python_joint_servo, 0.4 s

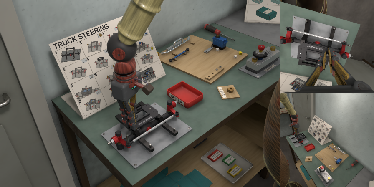R joints -47 33 37 79 1 31 25, 436 441 958, -1 0 -100, -37 93 0, 9. Torso joints 415. Base. Camera -200 773 1621, 68 -40 -61, -55 -83 -7
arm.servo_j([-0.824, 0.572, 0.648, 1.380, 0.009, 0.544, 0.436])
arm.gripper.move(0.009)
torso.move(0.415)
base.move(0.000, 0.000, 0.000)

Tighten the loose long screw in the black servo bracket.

arm.servo_j([-0.830, 0.576, 0.646, 1.375, -0.001, 0.546, 0.995])
arm.gripper.move(0.005)
